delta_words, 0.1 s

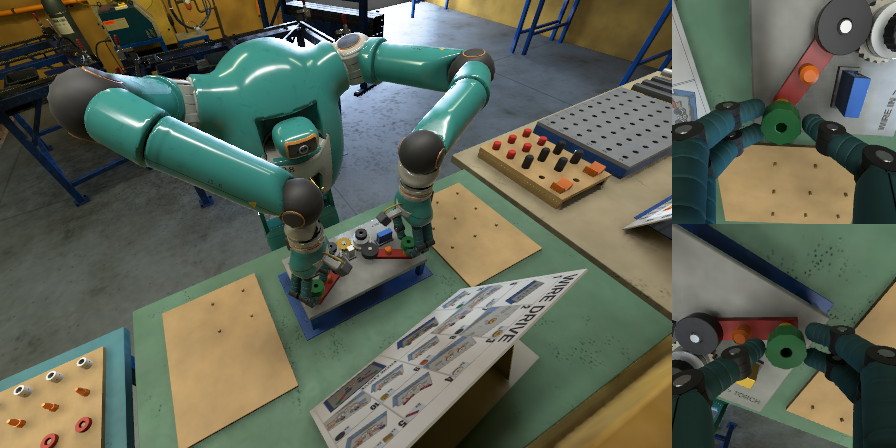R -79 540 325, -1 100 1, -50 0 -87, 31, tips 0 -24 145, 12 25 147, -12 23 146. L 119 539 428, 0 100 0, -46 0 89, 30, tips 0 24 145, 12 -23 146, -12 -23 147. Base. Camera 650, -5 74 67, 100 7 0

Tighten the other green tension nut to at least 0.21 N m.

R up 1 ccw 30 tipright 1 open 1t500499501i500500500m500500501 L up 1 near 1 ccw 29 open 3t500502500i500498500m500498500 B500500500
